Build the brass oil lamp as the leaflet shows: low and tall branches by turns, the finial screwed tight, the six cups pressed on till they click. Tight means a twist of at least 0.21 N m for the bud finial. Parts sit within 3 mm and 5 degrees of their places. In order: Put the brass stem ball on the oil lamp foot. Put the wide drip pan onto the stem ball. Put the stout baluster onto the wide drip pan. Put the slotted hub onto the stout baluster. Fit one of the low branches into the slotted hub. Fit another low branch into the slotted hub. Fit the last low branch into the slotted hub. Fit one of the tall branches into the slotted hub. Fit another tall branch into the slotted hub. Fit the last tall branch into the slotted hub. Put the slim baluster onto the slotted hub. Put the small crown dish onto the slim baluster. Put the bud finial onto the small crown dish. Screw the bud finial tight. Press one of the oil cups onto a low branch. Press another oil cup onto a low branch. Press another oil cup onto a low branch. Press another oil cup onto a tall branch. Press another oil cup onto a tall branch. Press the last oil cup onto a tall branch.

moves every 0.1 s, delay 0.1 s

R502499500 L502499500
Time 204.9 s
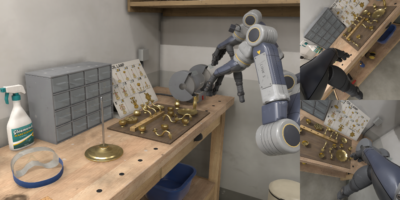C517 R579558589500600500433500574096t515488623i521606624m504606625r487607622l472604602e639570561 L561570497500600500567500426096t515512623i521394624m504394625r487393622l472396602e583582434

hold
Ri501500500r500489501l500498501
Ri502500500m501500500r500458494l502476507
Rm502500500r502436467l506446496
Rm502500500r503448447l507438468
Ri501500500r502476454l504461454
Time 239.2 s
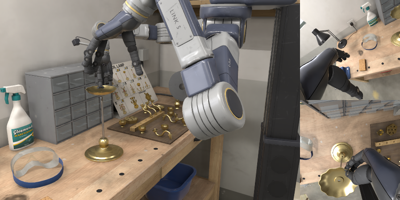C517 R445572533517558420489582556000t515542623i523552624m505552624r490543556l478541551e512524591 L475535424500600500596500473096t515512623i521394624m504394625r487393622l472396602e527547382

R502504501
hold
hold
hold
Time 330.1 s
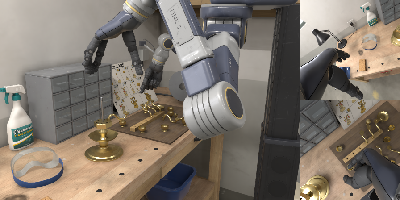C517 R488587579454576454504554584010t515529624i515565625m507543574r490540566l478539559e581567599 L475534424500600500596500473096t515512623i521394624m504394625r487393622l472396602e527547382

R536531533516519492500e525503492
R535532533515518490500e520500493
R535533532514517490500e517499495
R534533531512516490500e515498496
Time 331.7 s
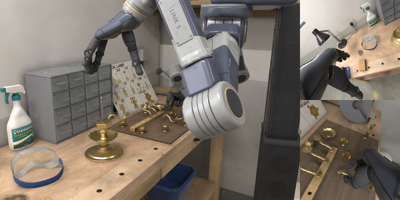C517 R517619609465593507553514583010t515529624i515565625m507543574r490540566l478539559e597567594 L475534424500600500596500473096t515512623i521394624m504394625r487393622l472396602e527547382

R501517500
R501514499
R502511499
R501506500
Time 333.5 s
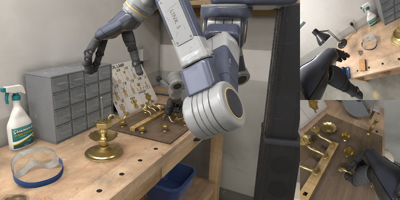C517 R517626609465593506553514584000t515537624i516556625m507543572r490540564l479539558e597568592 L475535424500600500596500473096t515512623i521394624m504394625r487393622l472396602e527547382

Rm500500497r500500497l501500498
Rm500500497l500500498
Rm500500497r500500497l500500498
Rm500500497r500500497l500500498
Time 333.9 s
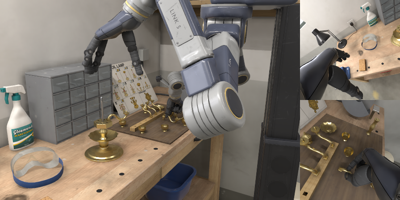C517 R517626609465593506553514584000t515537624i516555625m507544569r491540561l479540555e597568592 L475535424500600500596500473096t515512623i521394624m504394625r487393622l472396602e527547382

hold
Rt502516494m500500497r500501498l500501498
hold
Rm500500497r499501498
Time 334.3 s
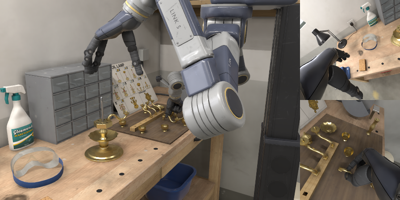C517 R517626609465593506553514584000t515537624i516555625m507544565r491541558l479540552e597568592 L475535424500600500596500473096t515512623i521394624m504394625r487393622l472396602e527547382

R501495500e500497504
R501488500500499500500m500501498r499501499l500501499
R497483496500494499500
R489480489499486499500
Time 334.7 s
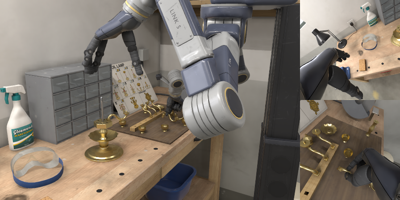C517 R516622608465594505550514585000t515537624i516556625m507545563r490541557l478541551e597567594 L475534424500600500596500473096t515512623i521394624m504394625r487393622l472396602e527547382

R482480482499480499500r500502499
R476482477499475498500
R474484475499473497500e483489519
R474486475499472498500e482487519
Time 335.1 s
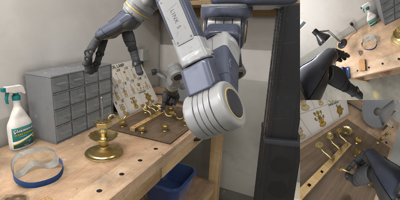C517 R507614598469595492518514597000t515537624i516556625m507545563r490543556l478542551e592563601 L475535424500600500596500473096t515512623i521394624m504394625r487393622l472396602e527547382

R475486476500472498500e482487517
R476487477500472498500e481487516
R477487478500473498500e480486515
R477487479500473498500e479486514
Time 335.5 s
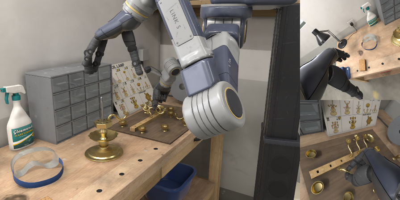C517 R496609587479596480476514596000t515537624i516556625m507545563r490543556l478541551e583557608 L475534424500600500596500473096t515512623i521394624m504394625r487393622l472396602e527547382

R477488479500472498500e478485514
R478489479501472498500e477484513
R478489479501473498500t504516494e475483511
R478489478501473498500e474482510
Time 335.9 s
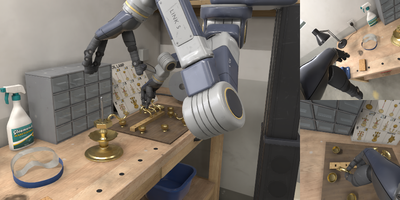C517 R486604578492597475439515578000t515537624i516556625m507545563r490543556l478541551e572550614 L475534424500600500596500473096t515512623i521394624m504394625r487393622l472396602e527547382

R479489478501472499500e474481509
R479489479502472499500e473481507
R479489479502473499500e471482504
R479490478502473499500e471483502
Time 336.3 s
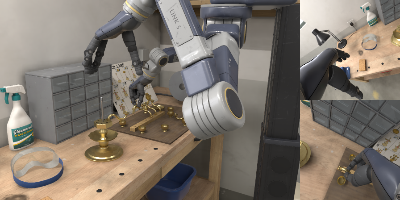C517 R477600568505597478413515547000t516537624i516556625m507545563r490543556l478541551e560541616 L475534424500600500596500473096t515512623i521394624m504394625r487393622l472396602e527547382

R478490478502473500500e470482500
R478490478502473500500e469482498
R479490477502472500500e469484495
R479491476502472500500e469487492
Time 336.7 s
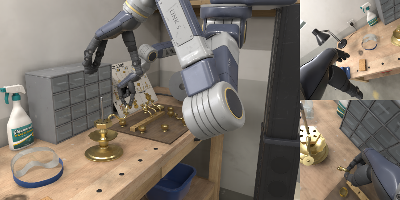C517 R467596558514598485401516507000t516537624i516556625m507545563r490543556l478541551e546534615 L475535424500600500596500473096t515512623i521394624m504394625r487393622l472396602e527547382

R479491476503473500500e468488489
R479491476503473501500e469491487
R478490476502472502500e469493484
R478491475502472501500
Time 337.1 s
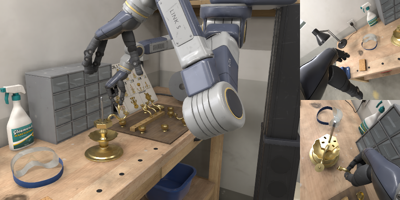C517 R457592547518598496407516467000t516537624i516556625m507545563r490543556l478541551e532529609 L475535424500600500596500473096t515512623i521394624m504394625r487393622l472396602e527547382

R477490474502472501500
R476491472502472502500
R475491472502473503500
R474491471502473503500
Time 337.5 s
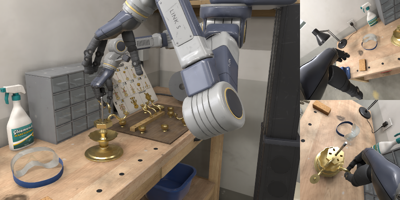C517 R446588535516599506428516432000t516537624i516556625m507545563r490543556l478541551e518529597 L475535424500600500596500473096t515512623i521394624m504394625r487393622l472396602e527547382

R478495474502476502500e472498465
R485502481501482502500e480499472
R492506490501489502500
R498508497
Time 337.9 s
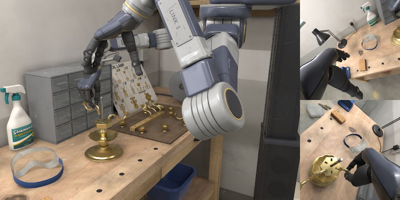C517 R438589526511599512449516415000t516537624i516556625m507545563r490543556l478541551e509529585 L475535424500600500596500473096t515512623i521394624m504394625r487393622l472396602e527547382

R501506501
hold
hold
hold
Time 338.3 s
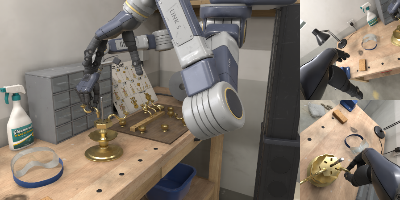C517 R438591526510599512450516415000t516537624i516556625m507545563r490543556l478541551e509530584 L475535424500600500596500473096t515512623i521394624m504394625r487393622l472396602e527547382

R502504500500500501500
R503507500501500502500
R503505501501500502500
hold
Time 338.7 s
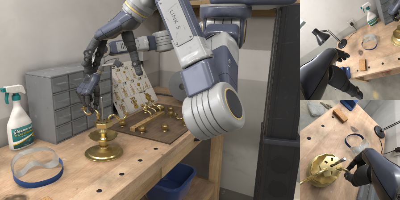C517 R438593526508599513449516415000t516537624i516556625m507545563r490543556l478541551e509531585 L475535424500600500596500473096t515512623i521394624m504394625r487393622l472396602e527547382

hold
R502499500
hold
hold
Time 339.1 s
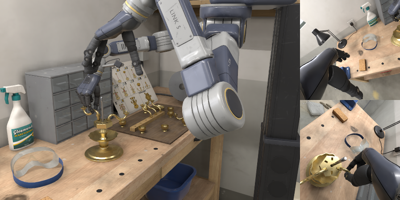C517 R438593526508599513449516415000t516537624i516556625m507545563r490543556l478541551e510531585 L475535424500600500596500473096t515512623i521394624m504394625r487393622l472396602e527547382

hold
R502499501
hold
R502500501
R502501501
R501502501
R501502501
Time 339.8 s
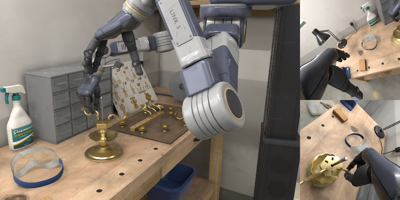C517 R438594526508599513449516415000t516537624i516556625m507545563r490543556l478541551e510532585 L475535424500600500596500473096t515512623i521394624m504394625r487393622l472396602e527547382

hold
hold
hold
hold
hold
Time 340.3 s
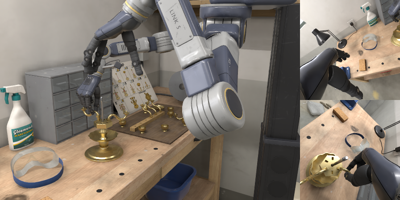C517 R438594526508599513449516415000t516537624i516556625m507545563r490543556l478541551e510532585 L475535424500600500596500473096t515512623i521394624m504394625r487393622l472396602e527547382

R502498501
hold
R502499501
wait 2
R502502500
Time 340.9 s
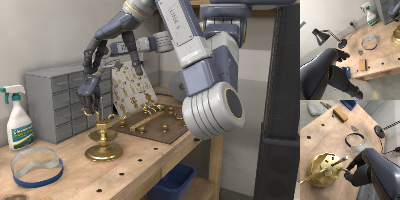C517 R438594526508599513449516415000t516537624i516556625m507545563r490543556l478541551e510532585 L475535424500600500596500473096t515512623i521394624m504394625r487393622l472396602e527547382

R502506500
R502508500
R501506501501500500500t502516494
R501503501
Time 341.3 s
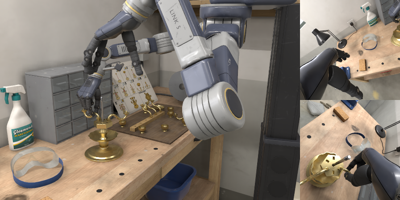C517 R439597526508599513450516415000t516537624i516556625m507545563r490543556l478541551e510533584 L475535424500600500596500473096t515512623i521394624m504394625r487393622l472396602e527547382

hold
hold
R502500501t502512496i502488496
R502501501t501504499i501496499
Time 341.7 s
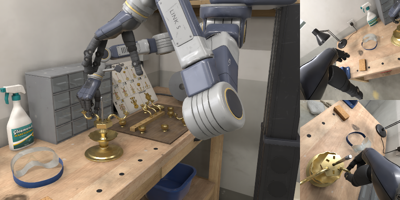C517 R438597526508599514450516415000t515537624i516556625m507545563r490543556l478541551e510533584 L475535424500600500596500473096t515512623i521394624m504394625r487393622l472396602e527547382

Rt500499500i500501500
Rt500498500i500502500
R501499500t500497500i499503500
R501497500t500496500i499503500
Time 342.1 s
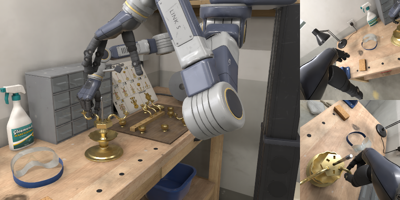C517 R438598526509599514450516415001t515535624i516558625m507545563r490543556l478541551e510534584 L475535424500600500596500473096t515512623i521394624m504394625r487393622l472396602e527547382

R501492500
R501487499i499503500m500500502r500499502l500499501
R500486499m500497504r500497503l500499504
R501489500t500499500i500502500m500499507r500499505l500499503e497492500
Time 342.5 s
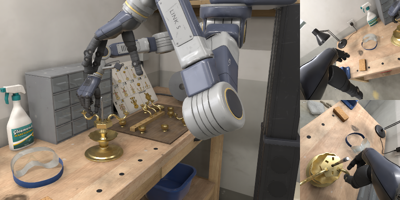C517 R438593526508599514449516415006t515532624i515561625m507544565r490542558l478541552e509532584 L475535424500600500596500473096t515512623i521394624m504394625r487393622l472396602e527547382

R501494500i500502500m500500504r500499503l501499505
Rm500500503r500500502l500500503
Rt500499501m499500502r500501504l500500503
Rr500501504l500500502
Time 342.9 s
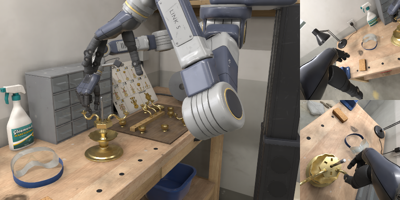C517 R438592526508599514450516415007t515531624i515563625m507543570r490541562l478540557e509530584 L475535424500600500596500473096t515512623i521394624m504394625r487393622l472396602e527547382

R502498501t500498500i499501500m500500502
R502492501500502501500m500500502r500500502l501500501
R502484501500505502500m500500502r500499501l501500501
R503473501501509502500t500499500m500500502
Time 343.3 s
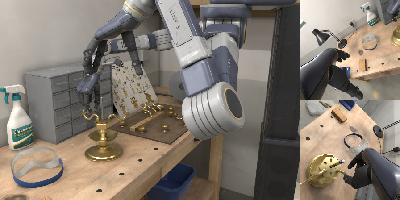C517 R438589526508599514446516417009t515529624i515565625m506543572r490542565l479540559e509529586 L475535424500600500596500473096t515512623i521394624m504394625r487393622l472396602e527547382

R505462502501513503500m500500502l500499501e503476512
R508451504502518504500m500501502r500499501e505466515
R513446506503521504500e508462516
R519450512503523504500e511462516
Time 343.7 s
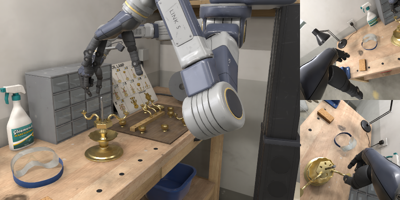C517 R441569527506599515426514434010t515529624i515565625m506543574r490540566l478539560e512515593 L475535424500600500596500473096t515512623i521394624m504394625r487393622l472396602e527547382

R525458519504524504500e516465518
R532477529504525504500e522472521
R536494536504525503500e527480524
R537508539505526502500e525486520
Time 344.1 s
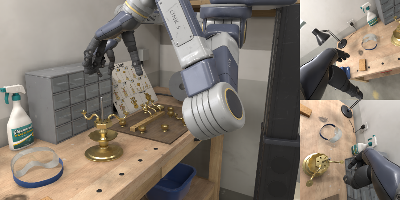C517 R453558539505598519407512466010t515529624i515565625m506544574r490540566l478539560e522502603 L475535424500600500596500473096t515512623i521394624m504394625r487393622l472396602e527547382

R536515538506526502500
R534519536506526502500
R533521535506526501500
R533522533507526500500e506500504
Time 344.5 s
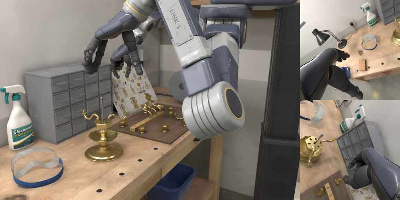C517 R468565556510596524401509506010t515529624i515565625m506544574r490540566l478539560e530500609 L475535424500600500596500473096t515512623i521394624m504394625r487393622l472396602e527547382

R533522532507527499500e503501503
R533523532506527499500e502505502
R534524531506526498500e502509503
R534524530507526498500e500512502
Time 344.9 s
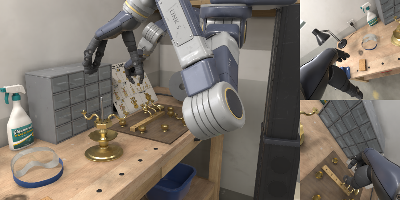C517 R483575570522594527411508545010t515529624i515565625m506544574r490540566l478539560e532502611 L475535424500600500596500473096t515512623i521394624m504394625r487393622l472396602e527547382

R534524530507526497500e501514503
R535524530506526496500e504516504
R536525530505526496500e508517506
R537526529505526496500e510518507
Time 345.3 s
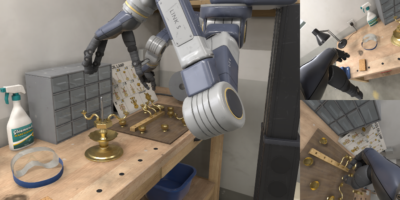C517 R498586583536590523436505576010t515529624i515565625m506544574r490540566l478539560e535509613 L475535424500600500596500473096t515512623i521394624m504394625r487393622l472396602e527547382

R537526530505526495500
R538527530504526494500
R539528531504526494500
R541528532504525494500e524517509
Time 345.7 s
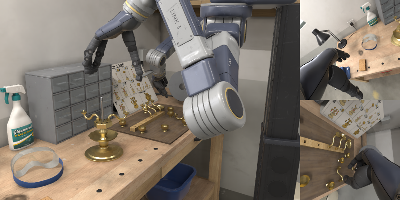C517 R515598596550586512471503596010t515529624i515565625m506544574r490540566l478539560e543518617 L475535424500600500596500473096t515512623i521394624m504394625r487393622l472396602e527547382

R542529532503524495500e526515508
R541529531502523495500e527514507
R538527529501521495500e525513505
R531523524500516496500
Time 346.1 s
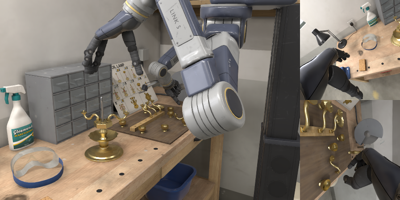C517 R532611610558581495506501600010t515529624i515565625m506544574r490540566l478539560e554524620 L475534424500600500596500473096t515512623i521394624m504394625r487393622l472396602e527547382

R523518517500511497500
R514512510501507498500
R507508504501504499500
hold
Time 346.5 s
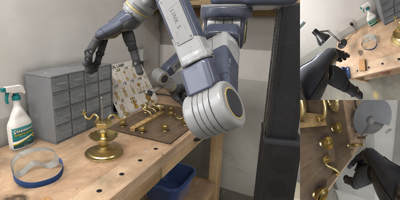C517 R539617615560579488519500598010t515529624i515565625m506544574r490540566l478539560e559528621 L475534424500600500596500473096t515512623i521394624m504394625r487393622l472396602e527547382

hold
hold
R501500500
R501501500
R500507500
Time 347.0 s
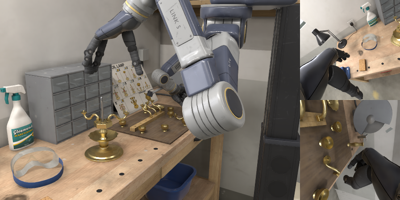C517 R539617615560579488519500598010t515529624i515565625m506544574r490540566l478539560e559528620 L475534424500600500596500473096t515512623i521394624m504394625r487393622l472396602e527547382

R500513499500501500500
R501516499
R501517500
R501515500
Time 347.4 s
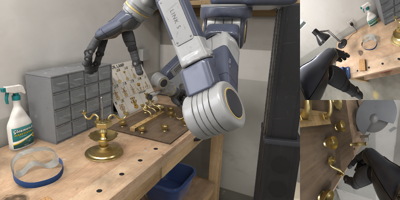C517 R539623615560579488520500598010t515529624i515565625m506544574r490540566l478539560e558533619 L475535424500600500596500473096t515512623i521394624m504394625r487393622l472396602e527547382

R501511500e495506497
Re496501499
hold
hold
